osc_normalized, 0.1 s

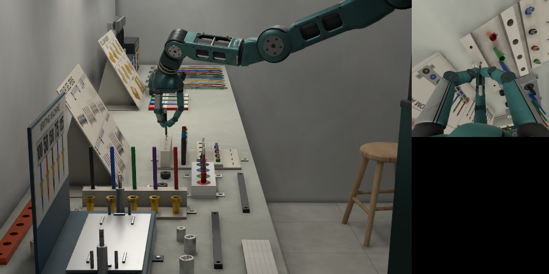R 526 438 108, 0 1 -100, -100 -8 0, 1, tips 0 -9 152, 8 4 152, -8 4 152. Base. Camera -1227 1226 564, 86 -45 -25, -46 -89 1

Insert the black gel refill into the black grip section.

[-0.018, -0.002, 0.096, 0.000, 0.000, 0.000, 1.00, 0.000, 0.000, 0.000, 0.000, 0.000, 0.000, 0.000, 0.000, 0.000, 0.000, 0.000, 0.000]
